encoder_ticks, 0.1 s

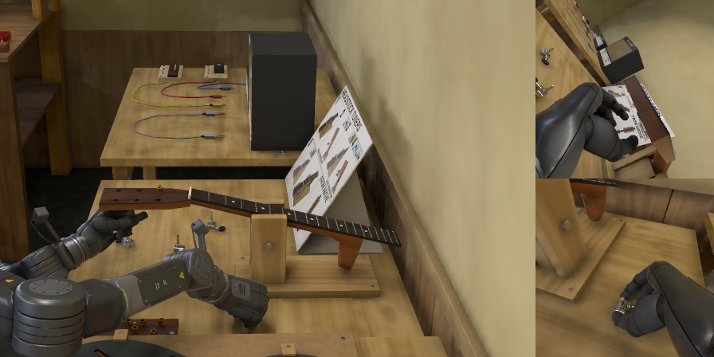R joints 99 46 -100 88 64 -36 82, 667 -175 18, 12 52 -85, 97 -24 -1, 10, tips 16 30 124, 15 65 125, 6 45 63, -10 42 57, -21 41 52. L joints 30 2 -55 113 -81 -84 157, 508 46 150, 95 -19 26, -19 -98 -1, 15, tips 15 -26 124, 15 -68 126, 6 -43 74, -10 -40 66, -21 -39 59. Torso joints 176. Base. Camera 295 -1468 865, 28 88 -39, 96 -30 2
3171,2569,907,3045,2772,1634,2982,10,16,30,124,15,65,125,6,45,63,-10,42,57,-21,41,52,2387,2066,1427,3335,1130,1092,3835,15,15,-26,124,15,-68,126,6,-43,74,-10,-40,66,-21,-39,59,176,0,0,2048

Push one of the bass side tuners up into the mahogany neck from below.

3202,2586,913,3145,2684,1551,3125,0,16,36,123,16,59,124,6,44,63,-11,42,57,-21,42,51,2383,2070,1422,3337,1130,1096,3841,15,15,-25,124,15,-68,126,6,-43,73,-10,-40,65,-21,-40,59,176,0,0,2048
